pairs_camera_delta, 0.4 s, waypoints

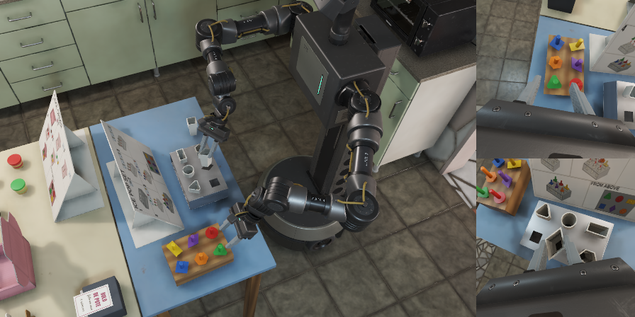R -121 -24 1642, -34 85 39, -83 -47 31, 31. L -38 258 1426, -57 62 54, -32 -78 54, 57. Camera 1501, 2 -58 -82

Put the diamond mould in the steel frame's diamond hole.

R: position x=+1 y=+21 z=+32 rotation rx=-0.2 ry=-0.1 rz=-0.1 grip=-9 | L: position x=+1 y=+0 z=+0
